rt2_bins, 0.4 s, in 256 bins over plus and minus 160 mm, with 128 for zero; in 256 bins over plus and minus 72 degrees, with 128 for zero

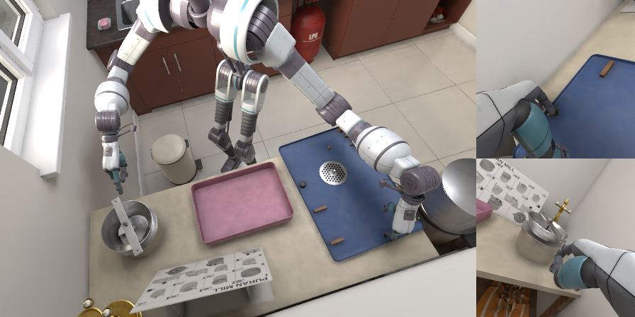R 656 -118 102, 22 14 -97, 83 50 26, 0, tips 45 96 117, 40 136 150, 8 50 80. L 226 904 46, -19 -12 -98, -83 -51 22, 49, tips 21 -10 153, 22 -104 155, 9 -54 93. Base. Camera 752 675 1113, -37 -35 -86, -56 83 -9

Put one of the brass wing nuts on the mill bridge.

0 128 128 128 128 128 128 255 128 128 128 128 128 128 128 128 128 123 121 128 128 128 128 152 128 128 128 128 128 128 128 128 128 128 128 128
